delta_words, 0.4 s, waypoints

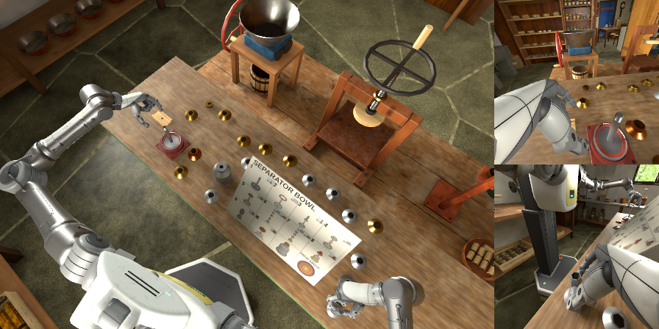R 297 1079 -31, -23 87 -44, -89 0 46, 7, tips 17 33 122, 18 67 124, 7 47 72, -10 44 65. L -375 1022 675, 43 87 -24, -48 -1 -88, 47, tips 12 -7 134, 16 -94 135, 6 -47 80, -11 -43 71. Base. Camera 1155, 0 91 41, 100 0 0

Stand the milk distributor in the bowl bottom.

R left 30 up 70 away 50 cw 1 close 7t500504498i500496498m500501497r499501498 L left 10 away 16 ccw 3 tipright 1 open 1t500500500i500500500m500500500r500500500 B500500500
